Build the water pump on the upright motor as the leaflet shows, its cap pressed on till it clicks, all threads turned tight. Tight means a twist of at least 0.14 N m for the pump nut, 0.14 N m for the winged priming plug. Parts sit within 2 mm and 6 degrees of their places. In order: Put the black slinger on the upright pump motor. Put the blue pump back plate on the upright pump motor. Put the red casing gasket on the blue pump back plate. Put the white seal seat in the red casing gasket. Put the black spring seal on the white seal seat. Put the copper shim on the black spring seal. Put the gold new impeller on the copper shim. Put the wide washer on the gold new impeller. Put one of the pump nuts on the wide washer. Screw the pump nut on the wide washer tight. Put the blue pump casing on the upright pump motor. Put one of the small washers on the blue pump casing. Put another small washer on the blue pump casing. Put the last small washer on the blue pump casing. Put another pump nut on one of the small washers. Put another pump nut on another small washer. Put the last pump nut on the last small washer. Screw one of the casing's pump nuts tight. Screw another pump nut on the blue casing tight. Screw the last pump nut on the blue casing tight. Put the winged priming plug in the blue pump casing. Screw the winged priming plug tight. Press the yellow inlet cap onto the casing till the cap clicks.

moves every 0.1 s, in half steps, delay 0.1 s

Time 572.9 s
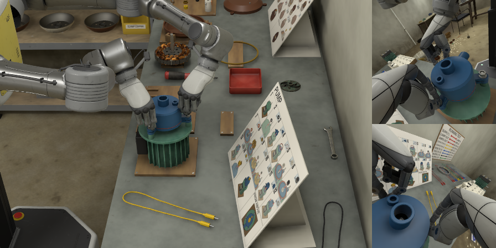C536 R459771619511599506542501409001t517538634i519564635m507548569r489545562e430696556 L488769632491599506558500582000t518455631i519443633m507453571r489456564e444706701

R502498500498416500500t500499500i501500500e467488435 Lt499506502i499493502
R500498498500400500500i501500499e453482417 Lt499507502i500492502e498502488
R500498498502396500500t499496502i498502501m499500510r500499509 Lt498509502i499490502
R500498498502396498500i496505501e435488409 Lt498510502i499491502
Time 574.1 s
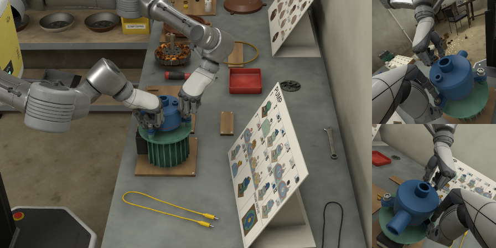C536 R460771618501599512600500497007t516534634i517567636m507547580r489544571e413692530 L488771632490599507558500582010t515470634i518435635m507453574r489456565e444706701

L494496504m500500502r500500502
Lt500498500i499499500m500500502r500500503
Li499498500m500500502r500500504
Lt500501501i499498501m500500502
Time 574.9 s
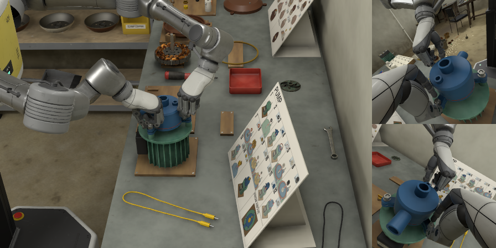C536 R460771618502598518600498497008t516534634i517568636m507547580r489544571e410694528 L488771632488599507549500587009t516467634i517431636m507453578r489456571e444706705

L498498504496454504500
L498498506496442506500m500500501e499488568
L500500508498426508500
L500500508496414508500e491454578
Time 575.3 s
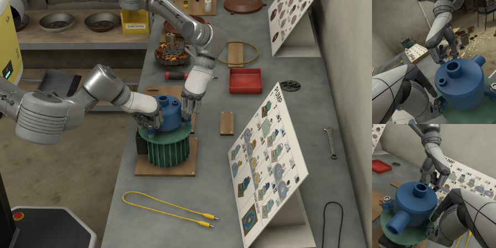C536 R460771618504598521600497497009t516533634i517568636m507548580r489544571e409695526 L488771633483598500509502600009t516467634i517431636m507453580r489456571e444702720

L498500506496412508500i500502499
L496496506496436506500t500497501i500505500
L494494502496470502500t500496500i500505500
Lt501495500i501505500
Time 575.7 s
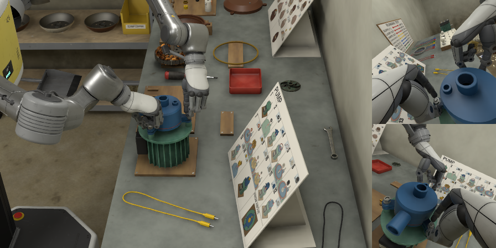C536 R459771618504598521600497497009t516533634i517568636m507548580r489544571e409696526 L487771633480597489465503593005t516465635i517435636m507453580r489456571e442691729

L500500502t501495500i500502500
Lt500498499i500503499
Lt502484494i503518493m500500498r500500499
Lt501486495i503517494m500500497r500500497
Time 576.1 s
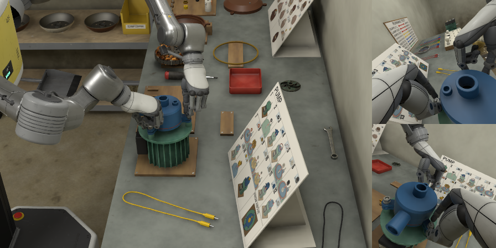C536 R460771618504598521600497497009t516533634i517568636m507548580r489544571e409696526 L488771633481597489464503593002t516463634i517436636m507453580r489456571e442691729

Lt501486495i503518493m500500496
Lt501485495i503518493m500500497r500500497
L496500502t501483494i503519493m500500497r500499497
Lt501482494i503520492m500500497
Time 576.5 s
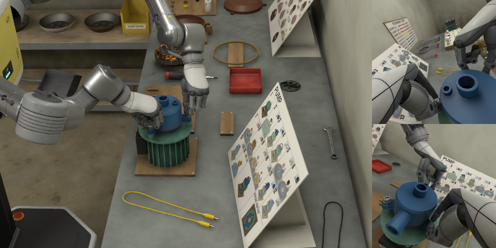C536 R460771618504598521600497497009t516533634i517568636m507548580r489544571e409696526 L488771633481598489464504593000t517462634i518438635m507453576r489456567e442691729

L496502502t501481493r500499498
L498502502500512500500t501480493i504522491m500500498
L498502502500530500500t501479492i504523490r500500499
L498502500500540500500t502478492r500500499
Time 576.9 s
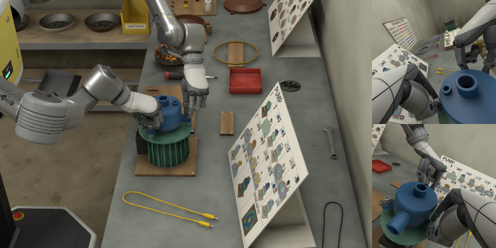C536 R459771618504598521600497497009t516533634i517568636m507548580r489544571e409696526 L488771633480598490470504595000t517461634i517438635m507453573r489455565e442696728

L498502500500544500500t502477491i503525489m500500499e509554462
L494502498500544500500t502477491i499525488
L494502498500544500500t502476490i499527487m500500499r500500499
L496502500500544500500t503474489i503528486
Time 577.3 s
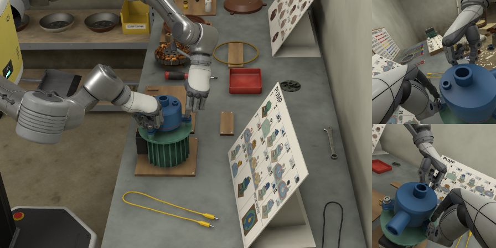C536 R459771618504598521600497497009t516533634i517568636m507548580r489544571e409696526 L488771633479598496500504600000t517461634i519438636m507453572r489455564e444704721

L498502500500544502500t503473488m500499499r500499499
L496502500500544502500t503472487i505529485
L496502500502544500500t504471487i506530485m500500499r500499499
L496502500502532498500t504470486i506531484m500500499
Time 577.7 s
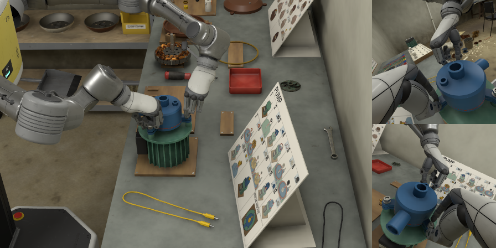C536 R460771618504598521600497497009t516533634i517568636m507548580r489544571e409696526 L488771632478598503531504595000t517461634i517438635m507452571r489454563e444709707

Lt504472488i506529486
Lt501487496i502514495
L496502502500502500500t500500499i500499500m500500501
Lt500501500
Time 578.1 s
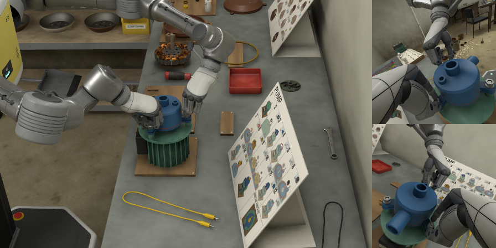C536 R459771618504598521600497497009t516533634i517568636m507548580r489544571e409696526 L488771632479598505540504591001t516462634i517438636m507452570r489454562e444709703

Li500499500
Lt500501500i500499500
Li500498500
Lt499503500i499495500
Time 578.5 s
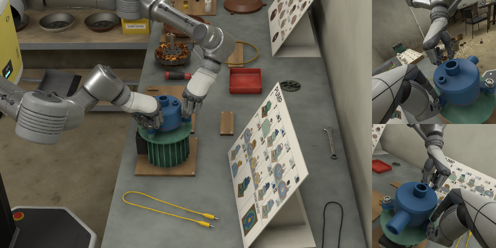C536 R459771618504598521600497497009t516533634i517568636m507548580r489544571e409696526 L488771632479598506541504591004t516464634i517436635m507452571r489454562e444709703

Lt499504500i499495500
Li499495500
Li500499500
L496496504t500499500m500500502r500501503
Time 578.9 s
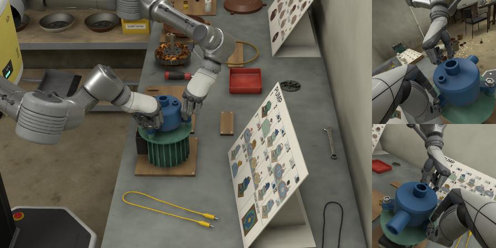C536 R460771618504598521600497497009t516533634i517568636m507548580r489544571e409696526 L488772632479598506541504591010t516468634i516431635m507452571r489454562e444709703

L498492504t500499500m500502504r500501505e500494486
Lm500501505r500502507
L496494502m500500502
Lm500500502r500501504
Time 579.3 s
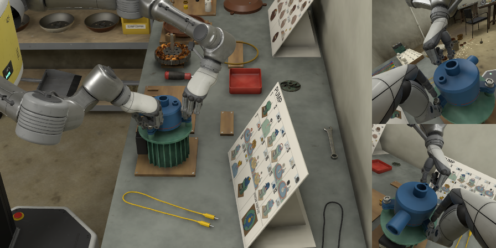C536 R460771618504598521600497497009t516533634i517568636m507548580r489544571e409696526 L488771632479598506541504591009t516467634i517431635m507453575r489456570e444708703

Lm500501503
Lm500501504
hold
Lm500499502
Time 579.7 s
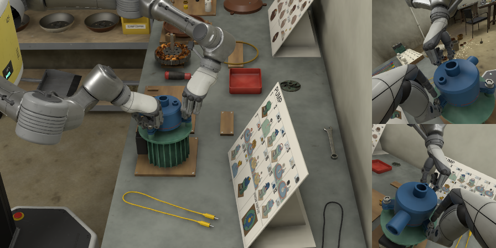C536 R460771618504598521600497497009t516533634i517568636m507548580r489544571e409696526 L488771632479598506541504591008t516467634i517431635m507454579r489456571e444708703

hold
hold
R498498504 L498498504
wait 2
R498500504496516500500i500501500 L496498502500510500500t500501500
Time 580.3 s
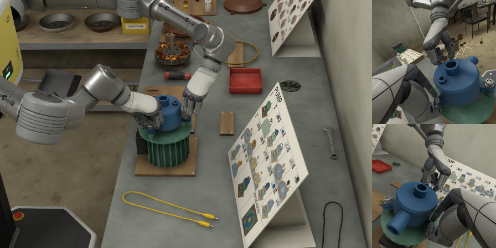C536 R460771618504598521600497497009t516533634i517568636m507548580r489544571e409696526 L488771632479598506541504591008t516467634i517432635m507453580r489456571e444708703

R498500504494532502500t500499500e535498537 L496498502500522500500t500499500i500502500
R498498506492538502500 L496498500500526500500t500494499i500506498m500500498r500500498
R496498506492542502500 L494498502502524500500t500500501i500501500m499500500r500500501
R494500506496558500500e549508559 L492500502502516500500i500498501r500500501
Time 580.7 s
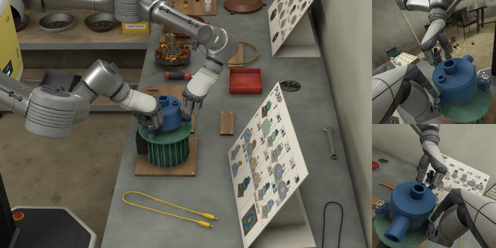C536 R460771618507598516596498472010t516532634i517568636m507548580r489544571e416696534 L489771632480598509555504584004t516464634i517435635m507453579r489456570e442708690

R492498504502572498500 Lm500500501r500500501
R494498506504580494500 Lt500501500
R494500506502576494500t500502500i500498500e545528565
R496500504500548496500t501505500i500495500
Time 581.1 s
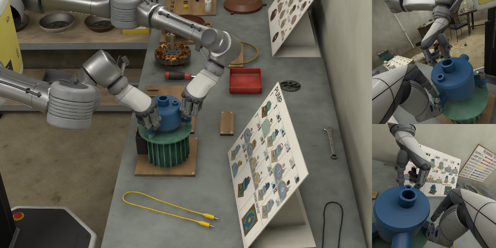C536 R459771619517598513568497427009t516532634i517568636m507548580r489544571e425700547 L489771632480598510557504582008t516467635i517432636m507453580r489456571e441708687

R496498502i500495500
R496500502498504500500t501504500i501494500
Rt500506498i501492497 L492496502
R498498502t500506498m500499498r500500499
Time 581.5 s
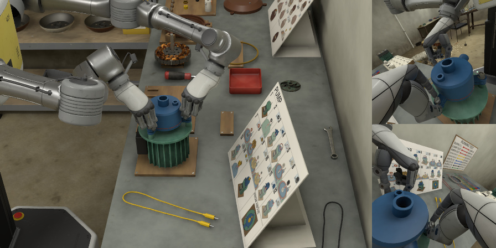C536 R459771619519598511562497421004t516536634i517565636m507548580r489544571e427701550 L488771632480598510557503582008t516467634i517432636m507453580r489456571e441708686

R498500502500500500500t500508498i501491497r500500498
Rt500506499m500500497
Rt500506499r500500498
R498502502t500507498i501491497
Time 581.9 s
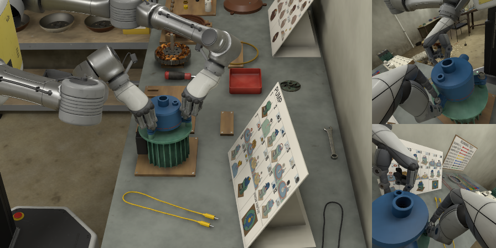C536 R459771619519598511562497421001t516538634i517563636m507547577r490544569e427701549 L489771632480598510557503582008t516467634i517432636m507453580r489456571e441708686

Rt500508498i502489497r500500498
R498504502500506500500t500509497i502488496m500500499
R498502504500514500500t500510497i502487496m500500498
R496502504500516500500t500511496i502487495
R496504504500516500500t500512496i502486495r500501499
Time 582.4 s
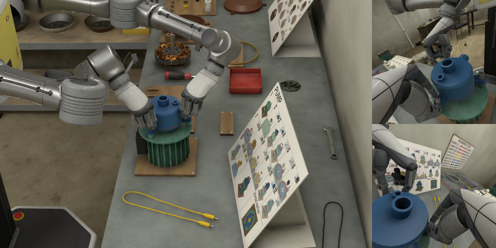C536 R459771619520598510557497418001t517538634i517563635m507548576r490544567e428702551 L488771632480598510557503582008t516467634i517432636m507453580r489456571e441708686

R496504504500518500500t501513496i503484495
R496502504498518500500t501514495i503483494m500500499
R498502504498516502500t501515495i503482493r500500499
R498504504500516502500t501516494i503481492m500500499
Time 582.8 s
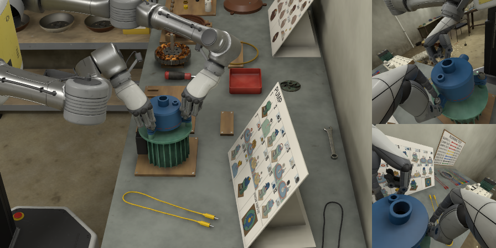C536 R459771619521598507546496411000t517539634i518562636m507548575r490545566e429704554 L488771632480598510557503582008t516467634i517432636m507453580r489456571e441708686

R498504504500516500500t501518494i503480492m500500499e504526510
R498504504500514500500t501519493i503480491r500500499e502542508
Rt502520493i503479491m500500499
Rt501515495i502483494
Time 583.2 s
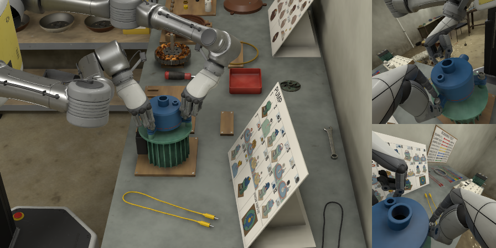C536 R459771619521598505537497407000t517539634i519562635m507548574r490545565e429709555 L488771632480598510557503582008t516467634i517432636m507453580r489456571e441709687

Rt500505499i498494498
Rt500499500i495500500m500500501r500500501
R500504502t500499500i499500500
Rt500498500i500501500
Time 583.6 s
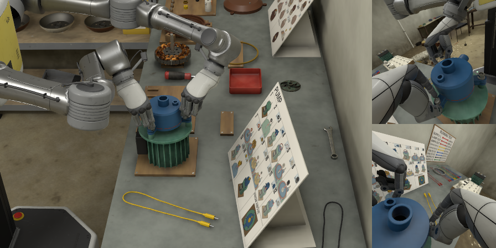C536 R459771619521598505537497407001t517538633i518564636m507548574r490545566e429709555 L488771632480598510557503582008t516467634i517432636m507453580r489456571e441709687

hold
Rt499496500i499503499
Rt499495500i499504499
Rt499494500
Rt499494501i500502500
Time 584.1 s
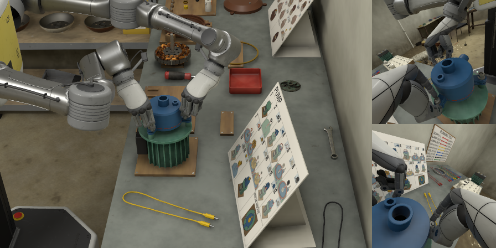C536 R459771619521598505537497407006t516535633i518568635m507548574r490545566e429709555 L488771632480598510557503582008t516467634i517432636m507453580r489456571e441709687

R498500502500492500500t499495501i500500501
R500496500500454500500i500499500e483474462 Le496502490
R500492496500412500500t500499501i499500500m499499506r500499506
R500492494502390500500t500501501e438456391
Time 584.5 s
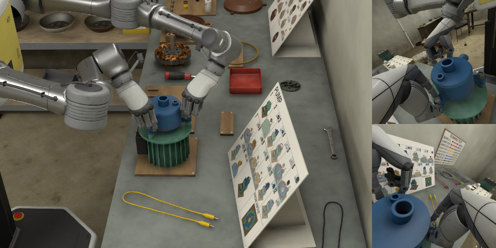C536 R460771619516598513572497430011t515530634i517568635m507547577r490544569e426704548 L489771632480598510557504582008t516467634i517432636m507453580r489456571e441709687

R498496494502392498500i499501500m500499504e426470389
R498496496502430498500t500502500m500501502 Le498502490
R498498500502472498500
hold
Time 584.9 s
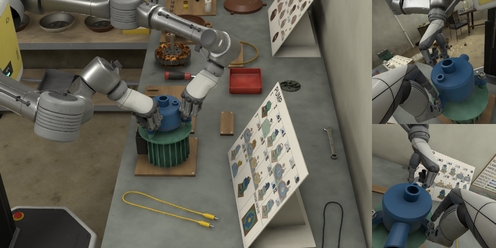C536 R460771618511598519594497465010t515532634i517569635m507547580r490544572e416700533 L489771632480598510557503582008t516467634i517432636m507453580r489456571e441708687

hold
hold
hold
hold
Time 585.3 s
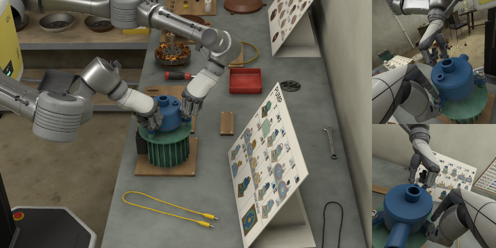C536 R460771618511598519594497465010t515532634i517569635m507547581r490544572e416700533 L489771632480598510557503582008t516467634i517432636m507453580r489456571e441709686

R496498502
hold
R498498502
hold
hold
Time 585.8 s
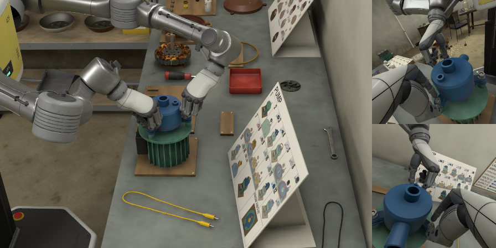C536 R460771618511597519594497465010t515532634i517569635m507547581r490544572e415700533 L489771632480598510557503582008t516467634i517432636m507453580r489456571e441709686

R496498502500534500500i500501500 L494498504498482498500t500501500i500499500
R494500504500568500500i499500500 L492498506498464498500t500500499
R494500512498584500500e561520589 L492498514498454500500t500500499
R494500510496582500500t500502500i500498500 L492498510498456500500t501498500i500504499
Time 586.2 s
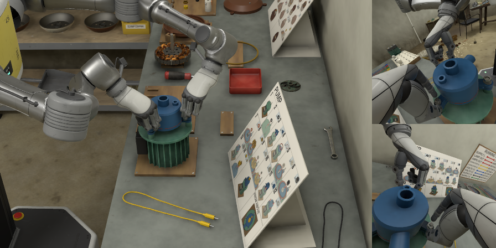C536 R459771618517597515573498432010t516532634i516569636m507547581r490544572e423704543 L488771633479598506539503592009t516467634i517431636m507453580r489456571e444708704

R494498504496552500500t501505500i501495500 L492496504498470500500t500497501i500507500
Rt501505500i501495500 Li500506500
R498498498498504500500t501505500i501494500 Lt501496500i500500499
Rt500501500i500498500 Lt501494500i500499499
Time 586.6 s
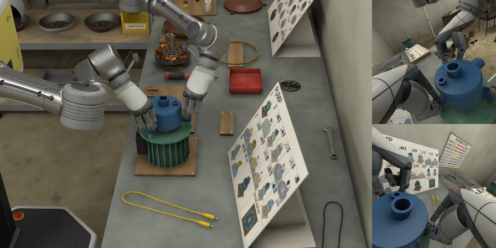C536 R459771618520597509556497417004t516536635i517564636m507547581r490544572e427705550 L487771633479598503527503596004t516464635i517435636m507453580r489456571e444707712

Rt501508497i501493497m500500498r500500499 Lt500498500i500500499
Rt501510497i501491497m500500497r500500498 Lt501493498i502510498m500500499r500500499
R498500500t501509498r500500497 L498500500m500500498r500500498
Rt500508498i501491497m500499498 Lt500494498i501510498m500500497r500500497
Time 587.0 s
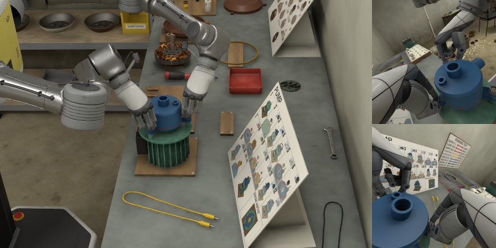C536 R459771619520598509556496417001t517538634i517563635m507548578r490544570e427705550 L487771633479598503527503596001t517462634i518436636m507453579r489456570e444707711

R498502500t501509498i502490497m500500498r500500498 L498502502t501493497i501510497m500500497r500500497
R498504502t501511497i502489497m500500498 L498504502t501490497i501511497m500500497
Rt501512496i502488496m500500498r500501498 Lt501489496i502512496r500499498
R498504500500502500500t501512496i502486495 L498502502500502500500t501488497i502513496
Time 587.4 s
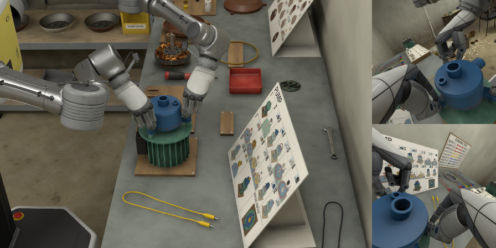C536 R459771619520597509556496417000t517539634i517563636m507547576r490544567e427706550 L487771633479598502527504596000t517462634i517437636m507453575r489456567e444707711

R498504500500506502500t501513496i502485495m500500499 L498502502500510500500t501487496i502514495m500500499
R498502502500510502500t501514495i502484494m500500499 L498502502500518500500t501486496i502515495
R498502502500512500500t501516495r500500499 L496504500500520500500t501486495i503517494m500500499r500500499
R498504502500512500500t501517494i503482493m500500498 L496502500500522500500t501485494i503518493
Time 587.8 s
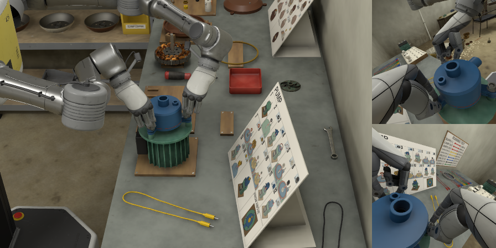C536 R459771619520598508550497414000t517539634i517562635m507547575r490545566e428706552 L487771633479598504537504593000t517461634i517437636m507453575r489455566e444708706

R498504502498512500500t501518494e508496518 L496502500500522500500t501483494i503519493m500500499
R498504502498512500500t501519493i503480492r500500499e510488520 L496504502502524500500t502482493i504519492m500500499r500500499
R498504502500512500500t502520493i504480492 L498502502502524498500t502480493i504520492e491502430
R498502502500512502500t502521492i504478491m500500499 L498502500502522498500t502480492i504521491m500500499
